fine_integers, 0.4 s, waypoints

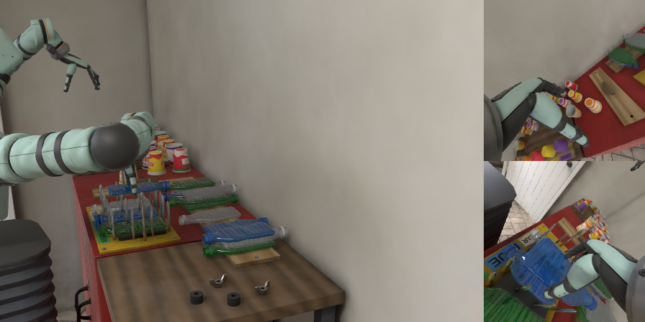R 400 -134 106, 0 0 -100, 20 98 0, 47, tips 13 -1 105, 12 80 106, 5 38 52. L 398 249 341, 0 0 -100, -100 0 0, 81, tips 13 10 103, 18 -89 104, 3 -90 105. Base. Camera -54 -1397 506, 52 82 -25, 84 -54 -2
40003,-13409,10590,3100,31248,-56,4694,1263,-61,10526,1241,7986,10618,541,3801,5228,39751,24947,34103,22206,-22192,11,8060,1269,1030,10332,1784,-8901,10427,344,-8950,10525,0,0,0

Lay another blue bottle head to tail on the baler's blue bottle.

40050,-13512,5545,3001,31262,-54,3195,1278,604,10606,1258,7411,10717,540,3752,5294,39799,24933,34085,22197,-22182,19,8060,1269,1030,10332,1784,-8901,10427,344,-8950,10525,4,-18,1
